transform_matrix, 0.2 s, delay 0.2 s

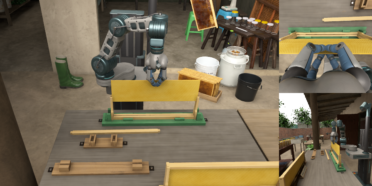R 417 202 238, -1 3 -100, -64 -77 -2, 4, tips 0 -11 157, 11 0 156, 0 12 157, -12 0 157. Base. Camera 1433 183 833, -84 -5 -54, -7 100 2
matrix: 0.767 -0.642 -0.008 0.417 -0.641 -0.767 0.027 0.202 -0.023 -0.015 -1.000 0.238; gripper: 0.004; thumb: 0.000 -0.011 0.157; index: 0.011 0.000 0.156; middle: 0.000 0.012 0.157; ring: -0.012 0.000 0.157
base: 0.000 0.000 0.000

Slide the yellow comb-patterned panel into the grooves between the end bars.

matrix: 0.767 -0.642 -0.008 0.417 -0.641 -0.767 0.028 0.201 -0.024 -0.016 -1.000 0.195; gripper: 0.000; thumb: -0.001 0.001 0.151; index: -0.005 -0.002 0.147; middle: -0.002 -0.004 0.147; ring: 0.005 -0.002 0.147
